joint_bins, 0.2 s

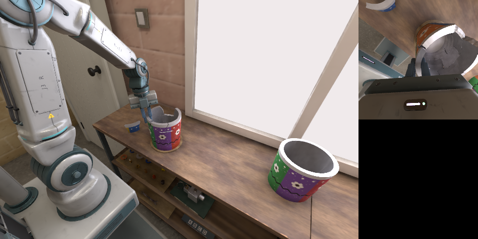R joints -5 6 5 129 -11 50 -35, 400 31 155, -4 -15 -99, 80 -60 6, 13. Torso joints 461. Camera 35 -432 579, 63 50 -60, 61 -80 -2

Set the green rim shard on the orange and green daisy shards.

128 130 128 128 127 126 129 0 128
